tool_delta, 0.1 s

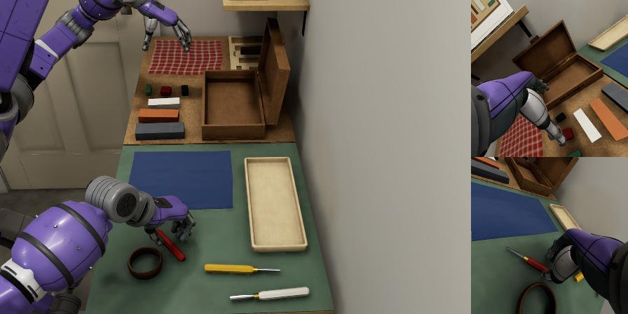R -133 748 600, 0 100 0, 75 0 66, 26, tips 15 26 124, 21 67 125, 4 67 125, -12 67 122. L -189 602 1160, 0 100 0, -100 0 -3, 96, tips 15 12 123, 21 -106 124, 4 -106 125, -13 -107 122. Base. Camera 1634, 1 66 75, 100 -2 0

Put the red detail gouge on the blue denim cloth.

R498503515500500498499t500501500i500500500m500500500r500501500 L500500500 B500500500
